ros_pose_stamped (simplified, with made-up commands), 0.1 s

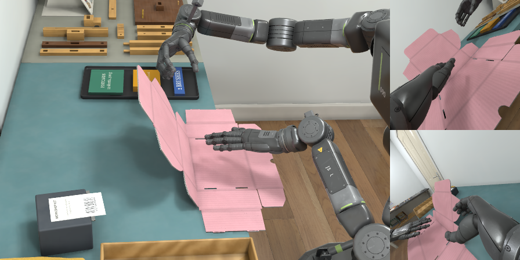R 598 -233 945, -31 85 -42, 91 40 13, 57, tips 15 11 125, 21 83 125, 4 83 126, -12 84 122, -28 85 109. L 467 21 812, 35 -15 -92, -84 38 -39, 27, tips 55 -104 74, 26 -138 103, 4 -153 102, -17 -145 98, -40 -124 85. Base. Camera 768 1247 1722, -12 -83 -55, -99 11 5
right_pose: {position: {x: 0.5981, y: -0.2329, z: 0.9450}, orientation: {x: -0.431, y: -0.723, z: -0.341, w: 0.418}}
right_gripper: {position: 0.0572}
right_thumb: {thumb_x: 0.0153, thumb_y: 0.0107, thumb_z: 0.1247}
right_index: {index_x: 0.0210, index_y: 0.0830, index_z: 0.1251}
right_middle: {middle_x: 0.0042, middle_y: 0.0829, middle_z: 0.1257}
right_ring: {ring_x: -0.0122, ring_y: 0.0837, ring_z: 0.1217}
right_little: {little_x: -0.0276, little_y: 0.0853, little_z: 0.1090}
left_pose: {position: {x: 0.4672, y: 0.0209, z: 0.8120}, orientation: {x: -0.531, y: 0.824, z: -0.164, w: 0.108}}
left_gripper: {position: 0.0268}
left_thumb: {thumb_x: 0.0552, thumb_y: -0.1037, thumb_z: 0.0743}
left_index: {index_x: 0.0262, index_y: -0.1381, index_z: 0.1033}
left_middle: {middle_x: 0.0043, middle_y: -0.1529, middle_z: 0.1024}
left_ring: {ring_x: -0.0174, ring_y: -0.1447, ring_z: 0.0977}
left_little: {little_x: -0.0402, little_y: -0.1237, little_z: 0.0845}
base: {forward: 0.0000, left: 0.0000, turn_left: 0.000}

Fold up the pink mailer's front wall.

right_pose: {position: {x: 0.5940, y: -0.2313, z: 0.9438}, orientation: {x: -0.414, y: -0.769, z: -0.328, w: 0.359}}
right_gripper: {position: 0.0571}
right_thumb: {thumb_x: 0.0154, thumb_y: 0.0106, thumb_z: 0.1247}
right_middle: {middle_x: 0.0042, middle_y: 0.0831, middle_z: 0.1257}
right_ring: {ring_x: -0.0121, ring_y: 0.0830, ring_z: 0.1217}
left_pose: {position: {x: 0.4676, y: 0.0341, z: 0.8267}, orientation: {x: -0.537, y: 0.814, z: -0.181, w: 0.126}}
left_gripper: {position: 0.0287}
left_thumb: {thumb_x: 0.0547, thumb_y: -0.1040, thumb_z: 0.0744}
left_index: {index_x: 0.0264, index_y: -0.1439, index_z: 0.0964}
left_middle: {middle_x: 0.0042, middle_y: -0.1536, middle_z: 0.1016}
left_ring: {ring_x: -0.0173, ring_y: -0.1442, ring_z: 0.0982}
left_little: {little_x: -0.0406, little_y: -0.1249, little_z: 0.0836}
base: {forward: 0.0001, left: 0.0000, turn_left: 0.000}
